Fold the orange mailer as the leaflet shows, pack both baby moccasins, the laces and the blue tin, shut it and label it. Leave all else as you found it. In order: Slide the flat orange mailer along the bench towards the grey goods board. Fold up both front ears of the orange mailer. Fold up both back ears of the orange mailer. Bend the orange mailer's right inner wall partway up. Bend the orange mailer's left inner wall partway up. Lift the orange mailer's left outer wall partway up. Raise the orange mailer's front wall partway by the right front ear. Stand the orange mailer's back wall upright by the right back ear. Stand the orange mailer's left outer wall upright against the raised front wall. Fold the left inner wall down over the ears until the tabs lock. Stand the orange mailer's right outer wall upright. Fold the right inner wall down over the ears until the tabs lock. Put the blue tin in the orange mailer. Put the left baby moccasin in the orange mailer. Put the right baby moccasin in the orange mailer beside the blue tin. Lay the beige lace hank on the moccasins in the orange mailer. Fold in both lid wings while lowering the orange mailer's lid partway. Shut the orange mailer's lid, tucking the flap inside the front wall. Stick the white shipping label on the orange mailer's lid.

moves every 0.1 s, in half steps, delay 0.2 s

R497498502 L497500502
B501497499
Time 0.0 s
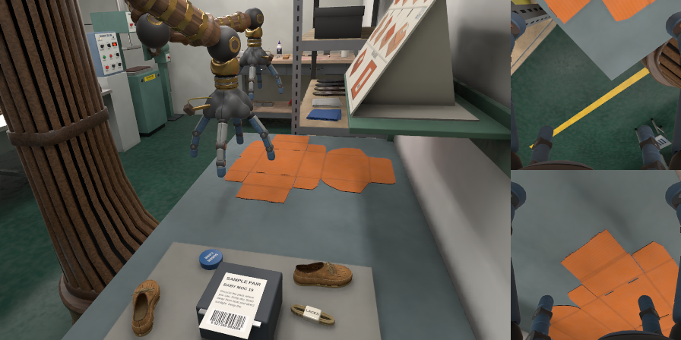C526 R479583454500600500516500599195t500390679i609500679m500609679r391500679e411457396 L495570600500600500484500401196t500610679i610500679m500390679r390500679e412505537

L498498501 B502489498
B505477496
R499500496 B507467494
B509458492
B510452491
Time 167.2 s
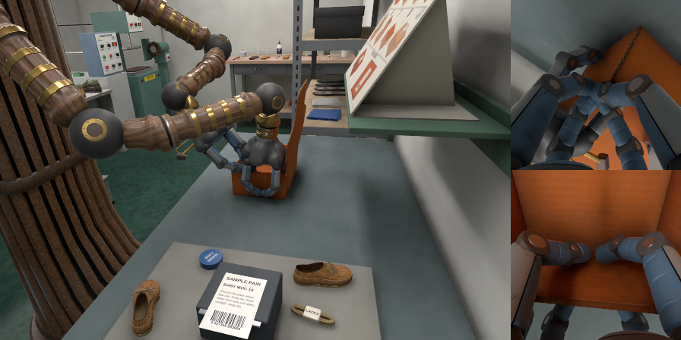C526 R499616459491599505552509415018t500478673i518496670m497515670r483501671e411551412 L485598464566571476434570527000t500504672i511498677m501490675r489498677e459524580

Rt500490504i514503507m502514506r487499505
Rm501509504r491499504 Lr530502478
R495498506t500499501m501506502 Li472502479m505528479
Ri501500501r497500501 Lr530501478
Ri501500501
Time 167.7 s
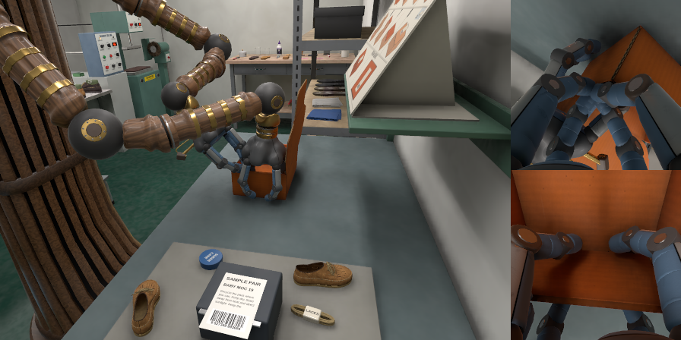C526 R499616459491600505552508415050t500464678i535500678m499534678r465500678e411551412 L485598464566571476434570527000t500503671i512498677m501490675r489497677e459524580

Lt500487491i472503479m504528479r530502478
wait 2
Li472504479r530503478
hold
Lm505528479
Li472503479
hold
R495480506 L510510500i472502479m504528479
R494450505494502492500e497502490 L504496502i472503479m504527479r530502478e515486489
R494428505496504488500e498500484 L490480503513506501500t500488492i475502482m503524482r527502481
R494420502497502490500 L469466505523514498500t500493495i483502489m503516489r519501488
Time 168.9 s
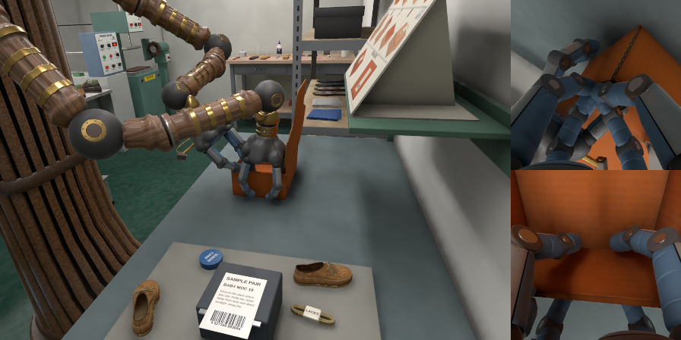C526 R499613459492600505552508415053t500464679i536500679m500536679r463500678e411551411 L485598464566572477434569528000t500504672i512498677m501490675r489498677e459524580

R493418500498502494500 L456462508531520495500t500511504i506501503m502491503r495501503
R494422499501502494500 L453460510532522494500i506501503
R496440498 L466470508525516494500
R499472498 L484486505513508498500t500505502i501500501m500495502r500500501
Li499500500m499498501r503500500
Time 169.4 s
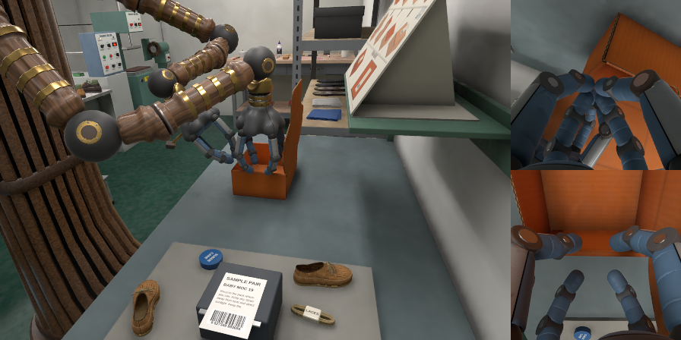C526 R499593460499600506551505414053t500464679i536500679m500536679r463500678e411551408 L476589467566573482443565550011t500514676i516500679m503483678r486499680e466516574

Lt500506501i497500500m499500500r504501499
R497500500 Li501500500m499497500r505501499
Lt500495497i489500493m499509494r512501492
Lt500484491i477500484m499521486r523500483
Lt500479488i470500478m499529480r529500477
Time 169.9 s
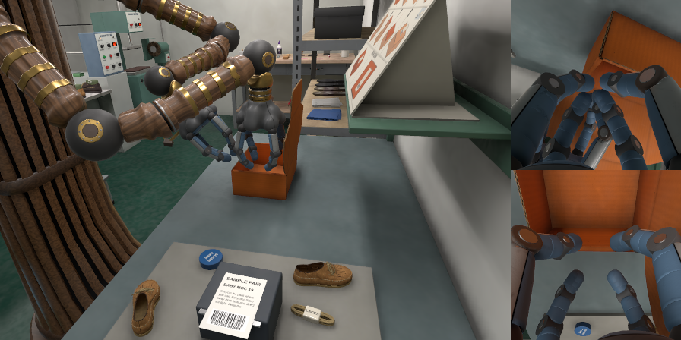C526 R499591460499600505551505414053t500464679i536500679m500536679r463500678e412550408 L476588467566573483444563554021t500521677i516500680m502480678r489499680e467514572

Lt500487492i479500485m499521487r521500484
Lt500494497i488500492m499511494r512500492
Lt500501500i497500498m500502499r503500498
Lt500506502i504500502m500495502r496500502
hold
hold
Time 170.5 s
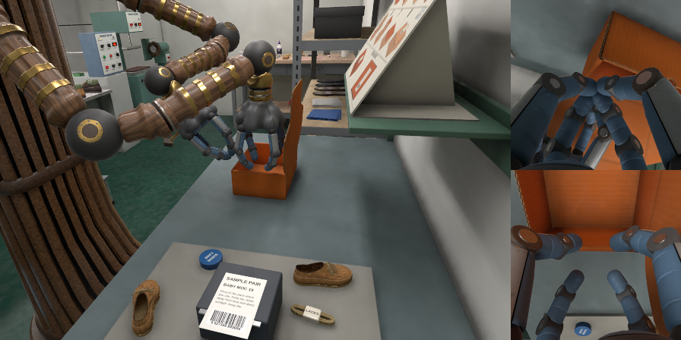C526 R499591459499600505551505414053t500464679i536500679m500536679r463500678e412550408 L475588467566573483444563554010t500515675i510501676m501486675r494500675e467514572

Lt500493497i490499494m500510495r510500494
Lt500484491i478499485m500522486r522500484
Lt500481489i474500481m499526482r526500480
Lt500488493i481499487m499519488r520500486
Lt500495497i489499493m500510494r511500492
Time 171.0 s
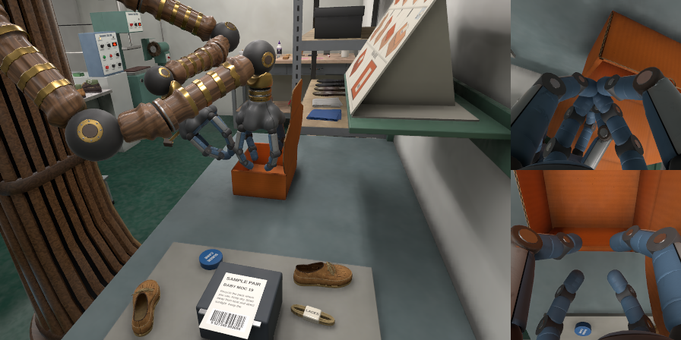C526 R499591459499600505551505414053t500464679i536500679m500536679r463500678e412550408 L475588467566573483444563554007t500514674i509501674m502487674r495500675e467514572

Lt500501500i498499498m500501499r503500498
Lt500506502i505499502m500495502r496499502
Lm500495502
Lm500497502
Lt500492496i489500494m500511494r512500493
Lt500483491i476500485m499524485r524500483
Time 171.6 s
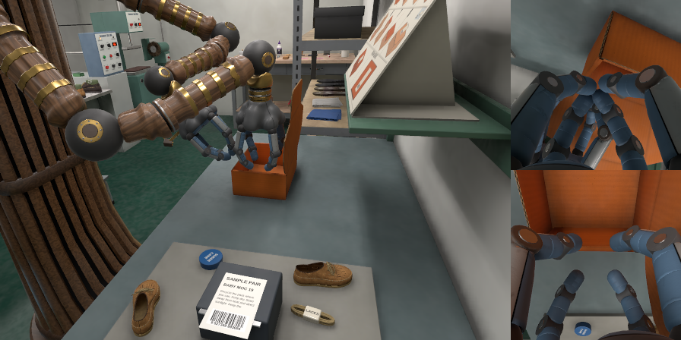C526 R499591459499600505551505414053t500464679i536500679m500536679r463500678e412550408 L475588467566573483444563554017t500519676i513500676m502483676r491499676e467514572

Lt500482489i474500481m499526482r526500480
Lt500490494i482499488m499517489r518500487
Lt500496498i491499494m500508495r510500493
Lt500503501i500499500m500499500r501500499
Lt500506503i505499503m500495503r496500502
Lm500496502
Lt500501501i502500501m500499501r499500501
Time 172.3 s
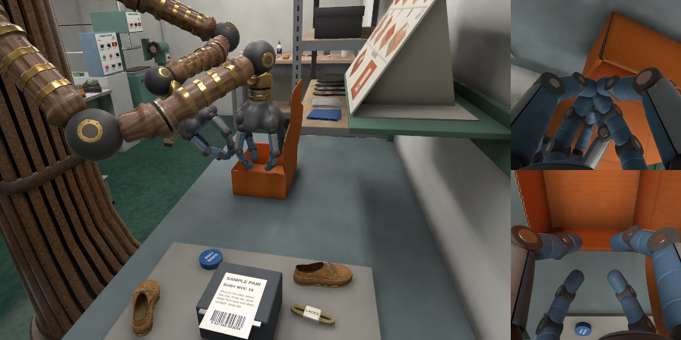C526 R499591459499600505551505414053t500464679i536500679m500536679r463500678e412550408 L475588467566573483444563554009t500515675i510500675m502486675r494500675e467514572

Lt500491495i487500492m500513493r513500492
Lt500482490i475500483m499524484r525500482
Lt500483489i475500481m499525482r526500480
Lt500489493i481499487m499518488r520500486
Lt500495497i490499493m500510494r512500492
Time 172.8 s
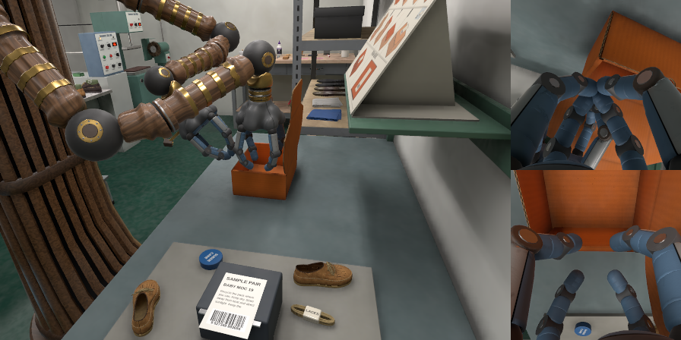C526 R499591459499600505551505414053t500464679i536500679m500536679r463500678e412550408 L475588467566573483444563554007t500514675i509501674m502487674r494500675e467514572

Lt500502500i498499499m500501499r503499498
Lt500506502i505499502m500495502r496500502
Lt500505502m500495502
Lt500501501i501499500m500499500r500499500
Lt500490495i486500492m500514492r514500491
Lt500482490i475500483m499525484r525500482
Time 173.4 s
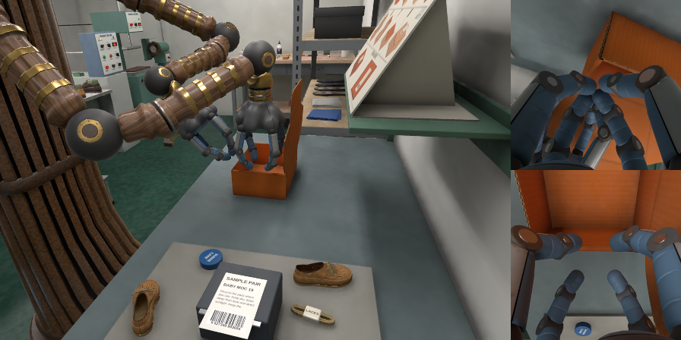C526 R499591459499600505551505414053t500464679i536500679m500536679r463500678e412550408 L475588467566573483444563554017t500519676i513500676m502483676r492500676e467514572

Lt500483490i475500483m499525484r525500482
Lt500490494i483499489m499516490r518500488
R496488495t500496500i504500500m500504500r496500500 L496492505t500494496i488499492m500512493r513500491
R491454477500498500500t500490500i509500500m500510500r491500500 L490466530t500501499i497499497m500503497r503500496e506474528
R482422456499494498500t500486500i514500500m500514500r486500500e510480460 L486440555t500511502i513499502m500489502r485501502e505456554
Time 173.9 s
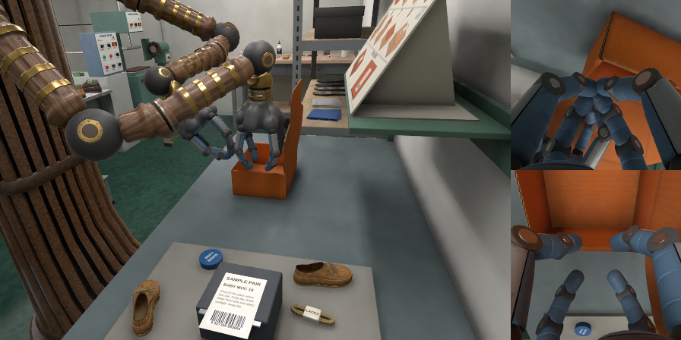C526 R499591459499600505551505414053t500464679i536500679m500536679r463500678e412550408 L475588467566573483444563554006t500513675i509501674m502488674r495500674e467514572

R474426445499486498500t500484500i517500500m500517500r483500500e512464425 L487436564500500503500t500517504i523499505m500481505r474501505e498452568
R465448442496478501500t500483500i518500500m500518500r482500500e509454404 L490444564501502504500i522499505m500482505r475500505e493452575
R458466436494470502500t500483500i518500500m500518500r482500500e500456406 L502452570500502507500m500489503r485500503e483442592
R455480436495464504500e489464414 L513458582498502514500i504500501m499496501e470428614
R452486438495462504500e482466421 L522468591497504520500m499500500r499500500e453416629
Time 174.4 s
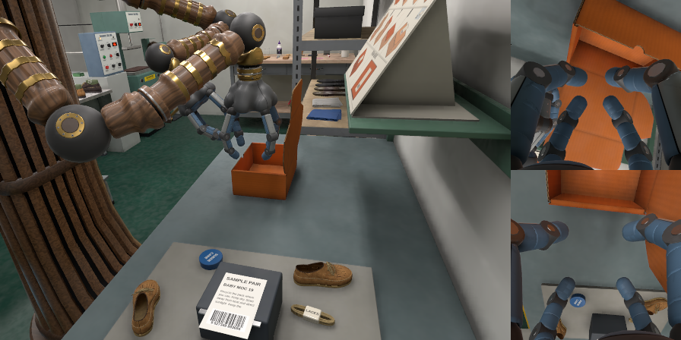C526 R493575447500600502562502422098t500441679i558500679m500558679r442500679e413544393 L473574483564575482443562554041t500530678i530500678m502470678r471501678e467504587

R451486439494462505500e481458417 L527476594497504522500t500499500i499500500e440410628
R452486438492462503500e484444410 L533482595497504522500m499501500r501500500e432404617
R452488438494464502500e481434407 L534484594498506524500i499500500e430398601
R451488437495464504500e480426408 L533484592496506525500i499500500m499501500e432392583
R453488436495462504500e478416409 L535484591496506525500i499500500
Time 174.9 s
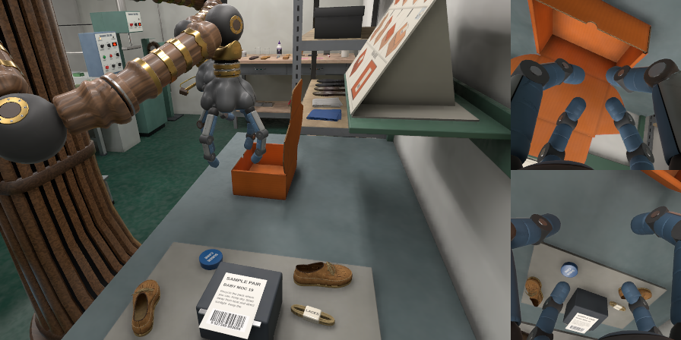C526 R480572430500600496586498449115t500432679i567500679m500567679r433500678e407534369 L480567508548585478434551555043t500531679i532500679m501469679r469501679e454481620

R453486436494462502500e476408413 L536484593496506525500i499500500
R451486437494462502500e472402419 L536482593496506525500t500499500i499500500m500501500r501499500
R451488439495464504500e470404428 L535482591498504524500i499500500e461418518
R452488438495464504500e460426442 L535484591497504522500e456474525
R453488440495464504500e451452454 L533486590497504522500e462498526
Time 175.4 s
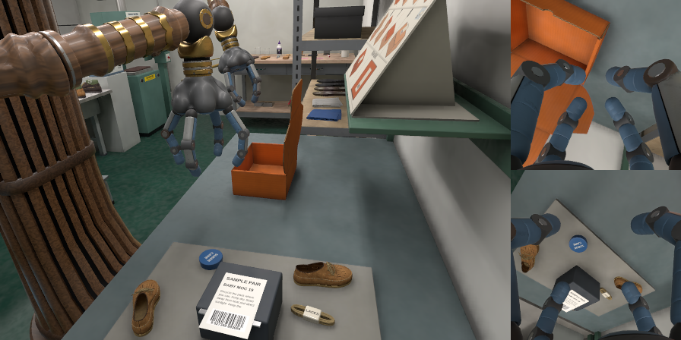C526 R468569413502599490598497483116t500432679i567500679m500567679r433500678e399511345 L490563533526593473427537557041t500530679i530500679m500470679r470500679e437451636

R452486441494464502500 L532486591498506524500
R453486440494464502500 L523490565499504518500
R452488438494462502500 L509494526499502508500
R452490438494462502500
R451488437494464502500e432456465
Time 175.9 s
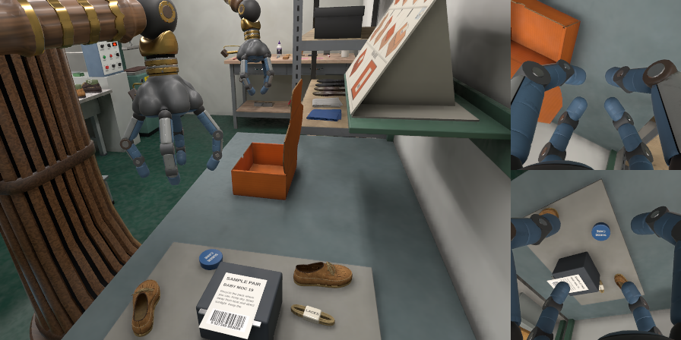C526 R455565397505599485598498518116t500432679i567500679m500567679r433500678e384497331 L498560554507595470423524559040t500530679i530500679m500470679r470500679e426448642

R452488438493464500500e430456469
R451488439493464500500e425454473
R464490457496474501500e445468483
R484494482
hold
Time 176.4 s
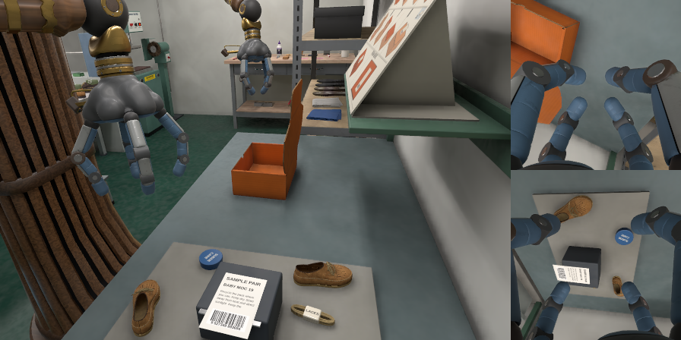C526 R443562380511598482586500551116t500432679i567500679m500567679r433500678e362485321 L497560554507595470423524559040t500530679i530500679m500470679r470500679e426448642

hold
R498500501
hold
hold
hold
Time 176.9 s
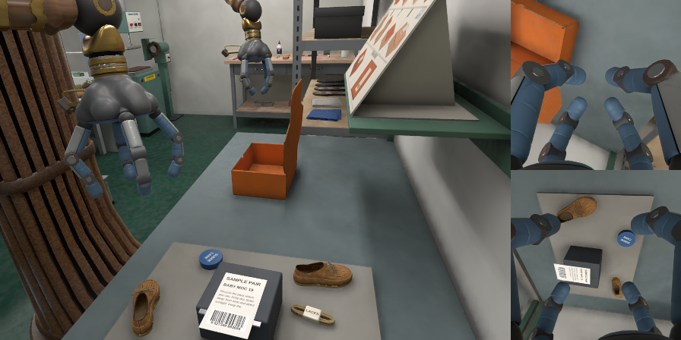C526 R442562379510598482585501553116t500432679i567500679m500567679r433500678e359484321 L498560554506595470423524560040t500530679i530500679m500470679r470500679e427448642

R497500500
hold
hold
hold
B501500502
B503500512
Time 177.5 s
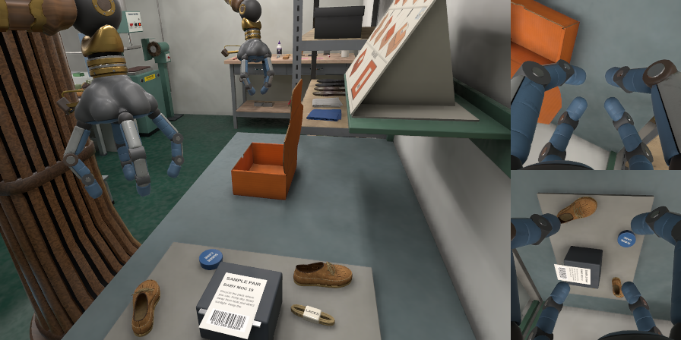C526 R442562379510598482585501553116t500432679i567500679m500567679r433500678e359484321 L498560554506595470423524560040t500530679i530500679m500470679r470500679e427448642

B506500527
B507501537
B507501533
B504500518
hold
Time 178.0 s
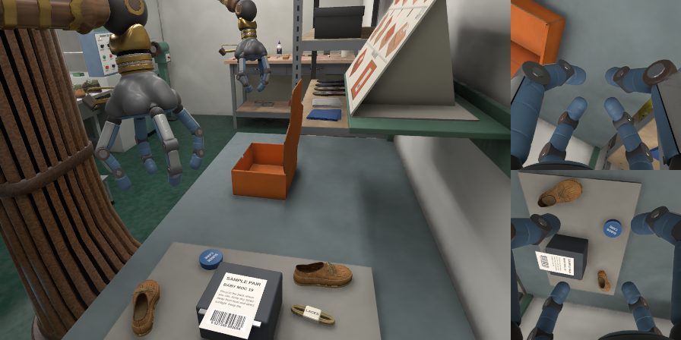C526 R454562388512598483580501560116t500432679i567500679m500567679r433500678e373484322 L494560567509595471418524553040t500530679i530500679m500470679r470500679e418448648

hold
hold
hold
hold
hold
